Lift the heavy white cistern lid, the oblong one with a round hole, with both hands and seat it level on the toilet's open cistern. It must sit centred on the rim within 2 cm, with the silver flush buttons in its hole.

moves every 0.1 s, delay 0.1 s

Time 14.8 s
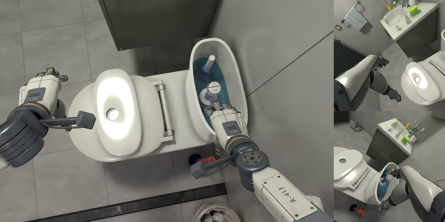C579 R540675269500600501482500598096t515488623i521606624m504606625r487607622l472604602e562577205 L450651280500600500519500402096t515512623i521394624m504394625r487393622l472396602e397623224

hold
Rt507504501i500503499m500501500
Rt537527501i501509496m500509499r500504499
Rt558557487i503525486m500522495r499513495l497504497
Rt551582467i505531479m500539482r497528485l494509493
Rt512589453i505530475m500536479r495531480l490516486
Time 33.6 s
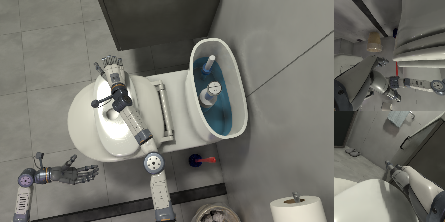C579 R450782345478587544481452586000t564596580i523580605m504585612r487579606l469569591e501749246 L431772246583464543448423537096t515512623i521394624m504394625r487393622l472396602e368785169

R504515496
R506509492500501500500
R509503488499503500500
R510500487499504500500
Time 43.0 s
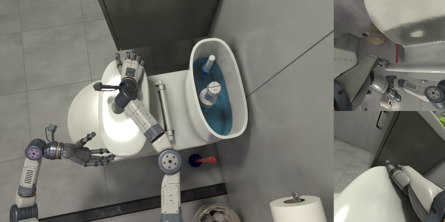C579 R472757339488596527520476595000t565595580i523582606m504584611r487578605l468569591e513717247 L454737262590469530457423548096t515512623i522394624m502389624r487393622l472396602e381756199

R493468497e502475500 L500472510e501480499
R493468496i499487492l502496498e502475500 L500473510i497501499m509537500e501480499
R494468496e503475500 L500473510e501481499
R494469496e503476500 L499474510i497500499e501482499
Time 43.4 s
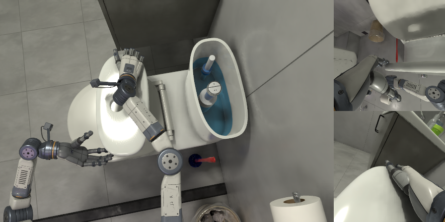C579 R472748340488596527520476595000t565595580i523582606m505584611r487578605l469569591e512708247 L454727262590469530458423548096t515512623i521394624m503389624r487393622l472396602e381746199

R493470496e502477500 L499474510i498499499m510537500e501482499
R493470496e502477500 L500475510e501482499
R493472496t497500502m499499499e502478500 L500476510i498498499e501483499
R494472496l501496499e502478500 L499476510e501483499
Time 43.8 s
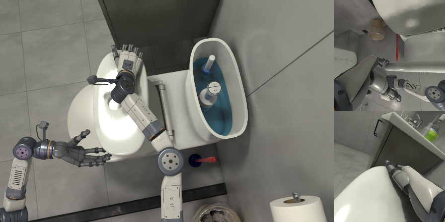C579 R472739340488596527520476595000t565595580i523582606m505584611r487578605l469569591e512699247 L454719262590469530458423548096t515512623i522394624m503389624r487393622l472396602e381738199

R493471496e502477500 L499475510i497498498m509538500e501483499
R493471496e502478500 L500475510e501483499
R493472496e502478500 L500476510e502483499
R494475496t497500502i499486492e503479500 L499479510i497497498e502484497
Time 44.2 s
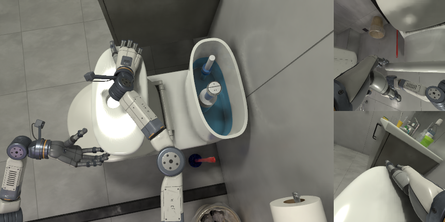C579 R472731340488596527520476595000t565595580i523582606m504584611r487578605l469569591e512691247 L454710262590469530458423548096t515512623i521394624m504389624r487393622l472396602e381729199

R493480496m500500501e503484500 L499485510e502489497
Rl500496498e501492500 L500491510i497497498
R493490496 L500494510
Ri500486492 Li498497498
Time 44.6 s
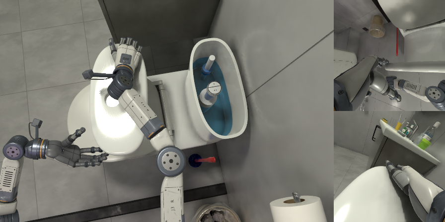C579 R472728340488596527520476595000t564596580i523582606m504584611r487578605l468568591e512687247 L454708262590469530458423548096t515512623i521393623m504389624r487393622l472396602e381725199

Rm501500500
hold
hold
R498488495505500499500l502496499 L505492510
R504485495506500499500 L513491509505492497500
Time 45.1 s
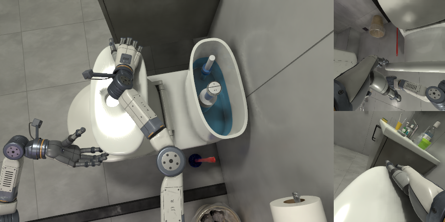C579 R472728340488595527520476595000t564595580i523582606m505584611r487578605l468568591e513688247 L454708262590469530458423548096t515512623i521392623m504389624r487393622l472396602e382725199

R511482494506500499500 L521490508506492497500m508538500
R514480494506499499500 L525490507507491497500i499497498
R519478494507498500500m499499499 L530489507507491497500
R523476493507498500500l501496498 L536488507507491497500i499498498
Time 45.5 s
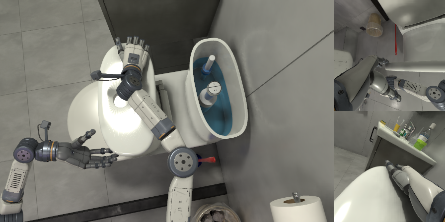C579 R481724339486594530518473595000t565595580i524581606m505584611r487578605l469569591e523686246 L465706260589467531456422544096t515512623i521392623m505389624r487393622l472396602e385727200

R527475493507498499500e536490491 L540487507508491497500e510504506
R529475493508498499500e536490489 L542486507509490497500e520506511
R532476493508498500500 L543487508509491497500
R533478493507498500500t496501501 L544488509508491496500
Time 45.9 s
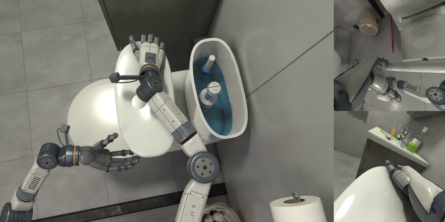C579 R495717338484593534514468594000t565595580i524581606m505584610r487578605l469569591e537684242 L484704258588465531455419538096t515512623i520392623m504388624r487393622l472396602e393729205

R533480492507498500500i499487492m500500501 L543490510508491496500i500498499
R534481492507499500500 L543491511508492497500
R536483493507499499500 L542493512508492497500
R535485493507499499500 L542494514508492497500i500499499m507539500
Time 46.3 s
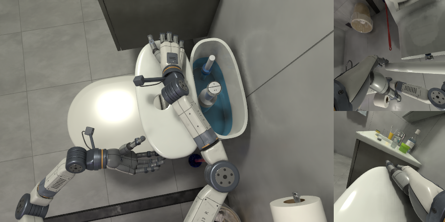C579 R510713337481591538509464593000t564596580i523581605m505584611r487578605l468569591e548684237 L503704257588463531454418534096t515512623i521391623m504388624r487393622l472396602e405729211

R537487492507500500500i498487492 L542494514508493497500
R538487492507500500500t498500502e525499480 L542494515508493496500
R539488493507500500500i499488492l501495498e523498481 L542494516508492496500i501500499e530491511
R539489494507500500500r500500501 L541494517508492497500e526483514
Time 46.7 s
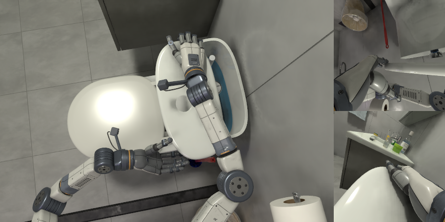C579 R525710336479589541506459591000t564596580i523581605m505584611r487578605l468569591e556683231 L523705257587462530453417531096t515512623i520391623m503386623r487393622l472396602e418727215

R539491495506501500500 L537494518508493497500i501501500e523479514
R538492496506501499500 L534494519i501501500e523478513
R535494497 L528494521507492496500m509541501e522480511
R532496498505503499500 L523494522i501502500e521483508
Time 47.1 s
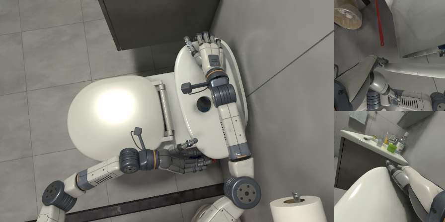C579 R538709336477587543502456590000t564596580i523581605m505584611r487578606l468569591e560684228 L540707257588461529454416529096t515512623i521391623m503386623r487393622l472396602e428719220

R528496498t498500501m501500499 L517493522507493496500e518486505
R525496498504504500500 L513492522e515487504
R518496497l501494497 L506491521506492497500i501503501e509490503
R512496497504504499500r499500499 L499491521e503494502
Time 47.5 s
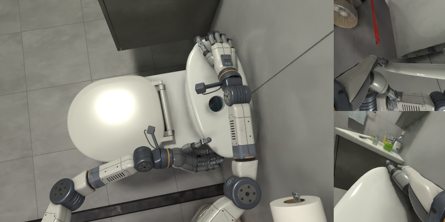C579 R545710337475587543502456590000t564596580i523581605m506584610r487578606l468569591e560685228 L548709258588461528454416529096t515512623i521391623m503385623r487393622l472396602e435715222

hold
Rm499499501
Li500503501
R508497497 L494491518505493496500i500504501
R508499498503505500500r501500500l502494498 L494493516505494497500i500504501e497497502
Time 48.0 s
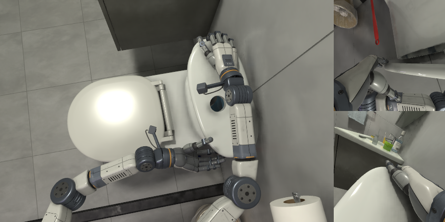C579 R545710337476587543502456590000t564596580i523580605m505584611r486578605l468569591e560686228 L548709258588462528454416529096t515512623i522391623m503385623r487393622l472396602e435714222

R508501498 L495495514504495498500e497495503
R507501498503505501500i499489493 L495496512503496498500e497495503
R507500498502505501500t499500501 L495497512e497496503
R508500499 L495497513504495498500
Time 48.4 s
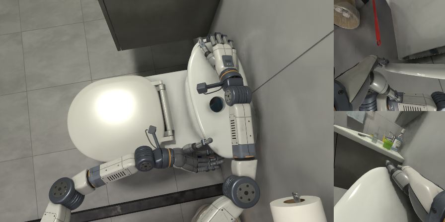C579 R546713337475587543504457590000t564596580i523579604m505584611r487579605l468568591e559687228 L548711257589463526456416531096t515512623i523394624m505388624r487393622l472396602e433713223

R507499499503504500500l501496498 L496497513504496498500i498501500
R507498499503504500500i499491494 L496498513503496498500i497500499e499497501
R506498498502504500500t498500502 L497497511e498496502
R505498498501503500500l501497499 L497496510503496498500e498496502
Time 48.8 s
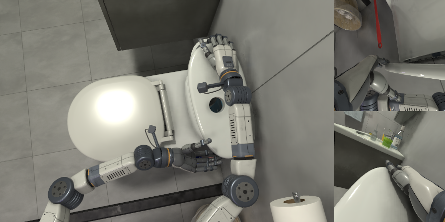C579 R547715337474587542506458591000t565596579i523579604m505584611r487579605l468567591e559687229 L547713257590465525458415532096t515512623i523395624m506389624r487393622l472396602e433712223

R504497499501502500500i500492495m500501500 L497496509i496498499e499497502
R503496499501502500500i500493495 L498496509503496498500i496498498e499496502
R503497499501502500500l501498499 L498497509502496498500i497497498e499497502
R503498500500502499500i500493496 L498497509502496498500i498496498e499497502
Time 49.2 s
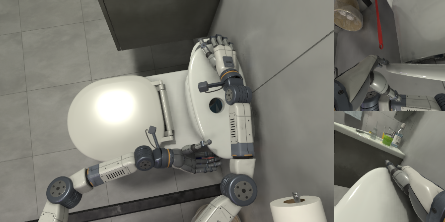C579 R547716337472588540506461592000t565596580i523578604m505584611r487579605l468567591e558688230 L548714256591465524459415533096t515512623i520395625m508393625r487393622l472396602e433711224

R503498500500501499500i500494496l501499499 L497498508i500496498m503533499e498497502
R502497501500501500500 L497498508502497498500i501497499m502531499e498496502
R502497501499501500500i499495497l501500500 L497499507502497499500m501529499
R502496501499501500500i499496497 L499498504i500498499m500524499
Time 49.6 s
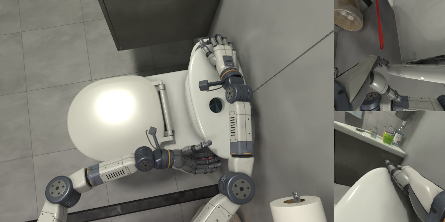C579 R546717337472589536506464593000t565596580i523577603m505584611r487579605l469567590e556688231 L547715256590465525458415533096t515512623i522397625m511404626r487393622l472396602e432709224

R502494502500501500500i499497498 L500499499501499499500m499517499
R501494503500501500500i500498498l500501500 L500499499500500499500m498513499e499497501
R501493505i500499499 L500499499m498510499e499495502
R501492508i500501499 Lm497508500e499496501
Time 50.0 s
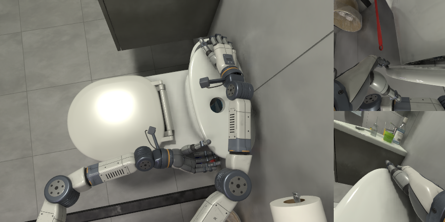C579 R546717338470589534507467594000t564596580i522575603m505584611r487579605l469567591e553687233 L547715256590465525458415532093t515512623i522400626m510409626r487393622l472396602e432708225

R500488508502500498500t498499501i500503500l499501499 Lm497505500
R499486507504500498500t500500499i500503501l499501500 Lm497502500
R499483504505501498500t501500499i501504502 Lm498499501
R500479499504501498500t502500499 Lm498496501
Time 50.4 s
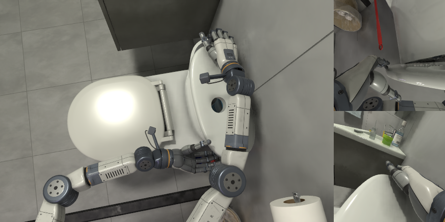C579 R546712342472588538506462592000t562596581i523578603m505584611r487579605l468568591e551685235 L547715256590465525458415532093t515512623i521399626m508409626r487393622l472396602e432707225

R500477496503500499500i500502501 Lm497493500
R499479496503500499500i500501501 Lm497492500
R500487497 Lm498492500
R500495499 Lm498494500
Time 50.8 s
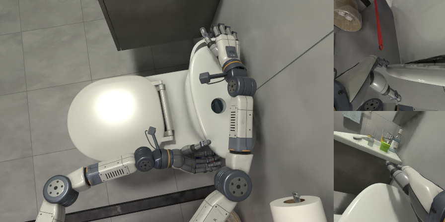C579 R546703340474587542506458590000t564596580i523581605m505584611r487579605l468569591e554683233 L547715256590465525458415532096t515512623i521399626m505398626r487393622l472396602e432707225

L500500500m498496499
hold
Li500495498m500499499
hold
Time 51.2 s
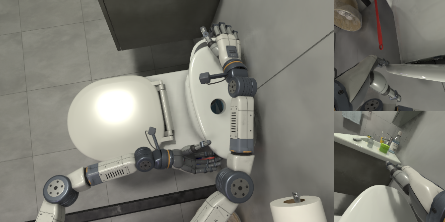C579 R546702340474587542506458590000t564596580i523581605m505584611r487579605l468569591e554683233 L547715256590465525458415532096t515512623i521398625m504393626r487393622l472396602e432707225

hold
Li500494498
hold
Li500496499
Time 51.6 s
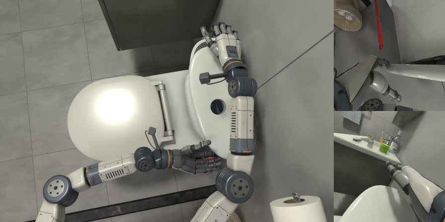C579 R546702340474587542506458590000t564596580i523581605m505584611r487579605l468569591e554683233 L547715256590465525458415532096t515512623i521395624m504393625r487393622l472396602e432707225

Li501500500
R500498499 L496500498i500502501
R499495498 L490500495
R499493498501501500500 L485500494
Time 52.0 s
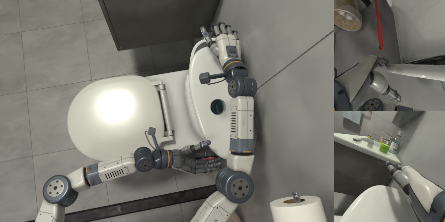C579 R546702340474587542506458590000t564596580i523581605m505584611r487579605l468569591e554682232 L546715255590465525458415532096t515512623i521394624m504393625r487393622l472396602e429707226

R498493498 L483501494
R497495496502503499500 L479500494
R495496493504506497500 L474499494500499500500
R494496491506508496500 L467498493e465487502
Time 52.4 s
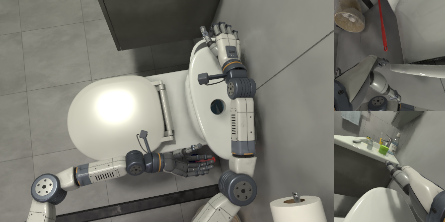C579 R545699339477586545509456589000t564596580i523581605m505584611r487579605l468569591e558681229 L538715253590465526458415532096t515512623i521395624m504393625r487393622l472396602e419705227

R491496490508510496500 L459498492500499500500e457484499
R490497489509511496500 L454498491500498500500e455485495
R489497488509512496500e509501490 L450498490e452490489
R489496488509513496500 L449498490500498500500e450498482
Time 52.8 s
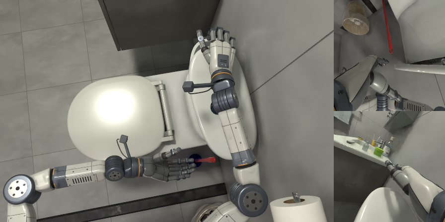C579 R542698334491581558519445581000t564595580i523581605m505584611r487579605l468569591e564681223 L519715249589465528457415531096t515512623i521395624m504393625r487393622l472396602e399698224

R489494488510513495500 L448498490e451503476
R490495489510513495500 L451498490500498499500
R489498490511513495500 L452499491
R488500492510513495500 L457499492501499500500
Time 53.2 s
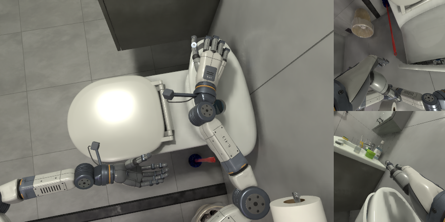C579 R538696330509572569529432567000t564595580i523581605m505584611r487579605l468569591e564684223 L497714245588465531456415530096t515512623i521395624m504393625r487393622l472396602e379700212

R488503494509513495500 L466499494501499500500
R488505496509512496500 L473499495
R488507498508512496500 L478500496
R489508499508512495500 L480499497500499500500
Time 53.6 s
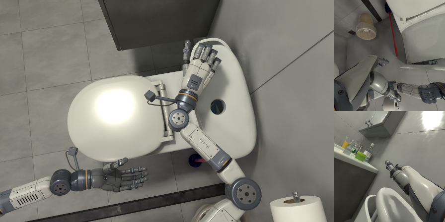C579 R534697327527560575536421550000t564595580i523581605m505584611r487579605l468569591e558687230 L483713242588465532456415529096t515512623i521395624m504393625r487393622l472396602e370703202

R488508499508511495500 L481499498
R488508498508511496500 L481499497
R488509499509512496500 L481499497
R488508499509512495500 L481499497500499500500
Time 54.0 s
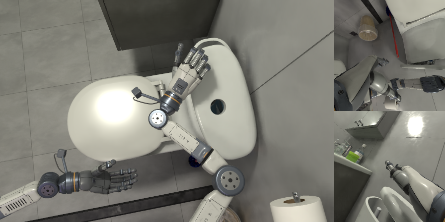C579 R530699327544548576538414533000t564595580i523581605m505584611r487579605l468569591e547692237 L474713241588465533456415528096t515512623i521395624m504393625r487393622l472396602e365704194

R488508499508511495500e470508515 L481499497
R488508499508511496500 L481499497
R489508500508511496500 L482499498500499499500
R490507500507510496500 L484500498
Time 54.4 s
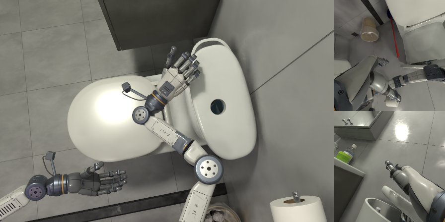C579 R525702326560535572536408516000t564595580i523581605m505584611r487579605l468569591e534696243 L466712240587465534455415528096t515512623i521395624m504393625r487393622l472396602e361703186

R492505499505508497500 L487499498
R495504499503505498500 L492499498
R498502500502502499500 L496500499
hold
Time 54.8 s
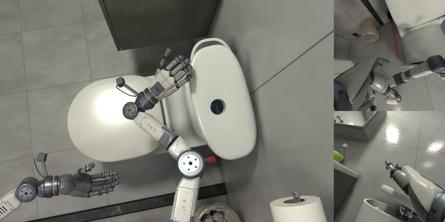C579 R523704326568528568533406506000t564595580i523581605m505584611r487579605l468569591e527699244 L462712239587464534455415527096t515512623i521395624m504393625r487393622l472396602e359703182

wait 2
R500500500t502499501i500500502
Rt511483511i499505510m500502503r500501502
Rt509452530i499514518m500507507r500505507l501504506
Rt484423541i498522516m500513510r500517514l502516513
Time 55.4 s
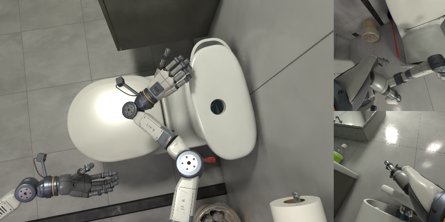C579 R523704326568528568533406505000t570587586i523584612m505586613r487579606l468569591e527699244 L461712239587464534454415527096t515512623i521395624m504393625r487393622l472396602e360703182

Rt446414533i499518508m499518510r500524513l503529512
Rt444435516i499507503r501521508l503531503
Rt466466501i500502500l502519498
Rt489484497m500503501l501506498
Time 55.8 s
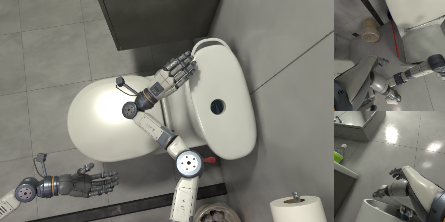C579 R523704326568528568533406505093t524497626i521605624m504605624r487605621l471602603e527699244 L461712239587464534454415527096t515512623i521395624m504393625r487393622l472396602e360703182

Rt494494498l501501500
Ri500503499
hold
Rt498504501i500498500m500495500r500495500l500496502
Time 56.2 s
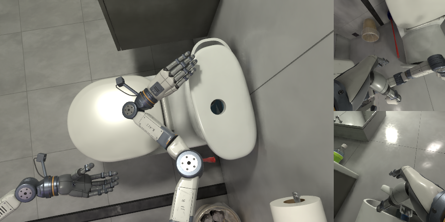C579 R523704326568528568533406505096t516488623i521603625m504607625r488606621l472605602e527699244 L461712239587464534454415527096t515512623i521395624m504393625r487393622l472396602e360703182

R505501499t499512501i500488500m500487500r500487500l500491505
R511502498i500489500
R515503497t500513500i500492499m500488500r500488500
R515503497t500511500i500491499m500488500r500488500l501491503
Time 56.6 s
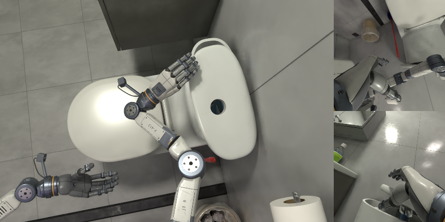C579 R526705325568528568533406505079t515499624i521592626m504595625r488594621l472597606e530699243 L461712239587464534454415527096t515512623i521395624m504393625r487393622l472396602e360703182

R516503497t500513500i500488500m500488500r500488500l501489503
R515502497t500504500i500499500m500499500r500495500l501492502
R514502497t501515499i500495500m500498500r500496500l500494500
R513502498500501499500t500501500i500499500m500499500r500497500l500495500
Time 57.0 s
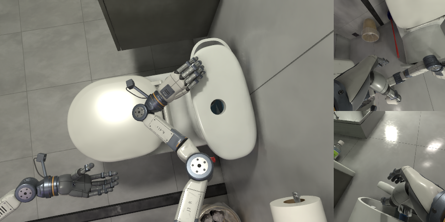C579 R532706324568528568533406505059t515510624i521585625m504585625r488583621l473586609e536699241 L461712239587464534454415527096t515512623i521395624m504393625r487393622l472396602e360703182

R508502499t501513499i500490500m500494500
Rt500498500i500497500m500497500
R501500500t500508500i500496500m500498500
Rt499501500i500495500m500496500r500496500l500496500
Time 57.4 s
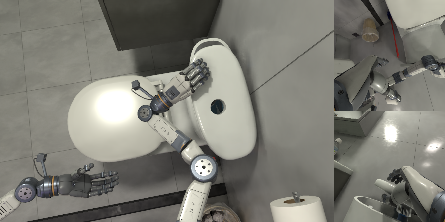C579 R535707323569527567532405505046t516518624i521578625m504581625r488580621l473582609e537699241 L461712239587464534454415527096t515512623i521395624m504393625r487393622l472396602e360703182

Rt499503500m500495500r500495500l500495500
Rt500502500i500495500m500495500
Rt500503500i500495500m500495500r500495500l500495500
Ri500495500m500495500r499495500l500495500
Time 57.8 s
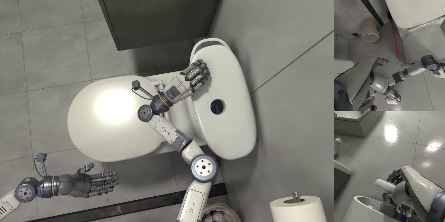C579 R535706323569527567532405505037t515522624i521572625m504576625r488575621l473577609e537699241 L461712239587464534454415527096t515512623i521395624m504393625r487393622l472396602e360703182

Rt500503500i500495500m500495500r499495500l500495500
Rt500498500i500495500m500495500r500495500l500495500
Ri500494500m500495500r500495500l500495500
Ri500499500m500495500r500495500l500495500
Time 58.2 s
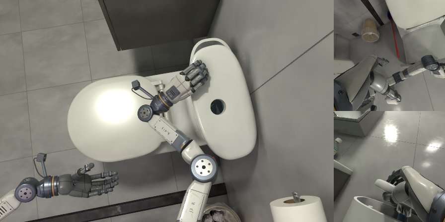C579 R535706323569527567532405505031t515522624i521567626m504570625r487569621l472571609e537699241 L461712239587464534454415527096t515512623i521395624m504393625r487393622l472396602e360703182

Rm500495500r500495500l500495500
Ri500501499m500495500r500495500l500495500
Rt500505500i500495499m500499500r500495500l500495500
Rt501519496i499488497m500496498r500497499l500497500
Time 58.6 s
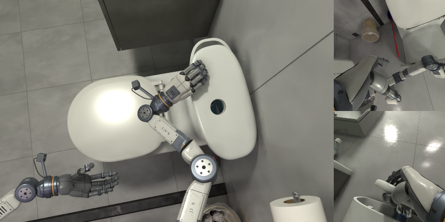C579 R535706323569527567532405505030t515521624i521567625m504566626r487564622l472564609e537699241 L461712239587464534454415527096t515512623i521395624m504393625r487393622l472396602e360703182

Rt503532490i499482494m500492496r501495498
Rt503534487i499480493m500490496r501493498
Rt503532488i499477492m501488496r501493498l500499500
Rl500498500
